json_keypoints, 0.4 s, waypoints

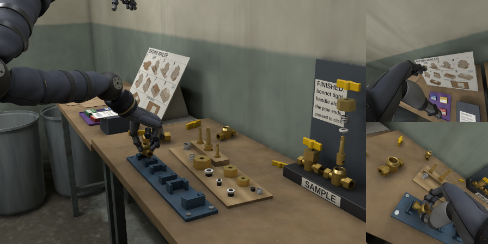R 223 -406 57, 6 8 -99, 82 -57 0, 16, tips 15 30 124, 24 62 125, 6 60 125, -10 43 56, -22 41 51. L 580 -93 427, 0 0 -100, -100 0 0, 96, tips 15 12 123, 21 -106 124, 4 -106 125, -13 -107 122, -28 -104 102. Base. Camera -624 -1000 448, 83 47 -30, 48 -88 -3
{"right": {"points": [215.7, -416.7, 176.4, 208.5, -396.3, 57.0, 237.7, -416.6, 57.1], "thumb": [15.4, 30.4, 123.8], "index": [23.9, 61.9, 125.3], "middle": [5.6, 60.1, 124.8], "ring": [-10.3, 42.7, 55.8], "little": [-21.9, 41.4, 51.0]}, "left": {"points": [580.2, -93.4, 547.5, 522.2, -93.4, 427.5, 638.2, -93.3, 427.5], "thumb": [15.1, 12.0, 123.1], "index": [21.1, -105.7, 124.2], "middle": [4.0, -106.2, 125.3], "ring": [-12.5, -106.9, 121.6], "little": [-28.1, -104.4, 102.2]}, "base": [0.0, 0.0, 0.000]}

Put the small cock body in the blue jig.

{"right": {"points": [210.5, -418.0, 164.1, 213.4, -400.8, 44.9, 230.7, -412.8, 45.4], "thumb": [17.4, 58.4, 112.8], "index": [21.3, 46.9, 120.0], "middle": [5.3, 46.8, 118.3], "ring": [-10.6, 43.0, 55.6], "little": [-21.4, 41.3, 51.0]}, "left": {"points": [580.4, -93.5, 547.3, 522.3, -93.5, 427.4, 638.3, -93.5, 427.3]}}
